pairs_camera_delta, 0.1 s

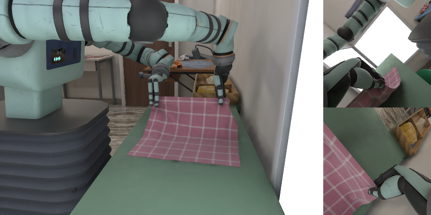R 180 -17 734, 5 98 -19, 18 17 97, 0, tips 16 33 105, 18 45 105, 4 39 106. L -27 -14 766, -4 98 -19, 10 20 98, 0, tips 10 -34 106, 18 -41 105, 1 -41 106. Base. Camera 297, -1 -96 -29

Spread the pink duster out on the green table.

R: position x=+6 y=+0 z=-1 rotation rx=+0.2 ry=-0.2 rz=-1.0 thumb thumb_x=-3 thumb_y=+3 thumb_z=-1 index index_x=-1 index_y=-2 index_z=-1 middle middle_x=+0 middle_y=-1 middle_z=-1 | L: position x=-1 y=+0 z=+0 thumb thumb_x=+5 thumb_y=-24 thumb_z=-10 index index_x=-2 index_y=+15 index_z=-7 middle middle_x=+2 middle_y=+8 middle_z=-4 | base forward=+0 left=+0 turn_left=+0.0
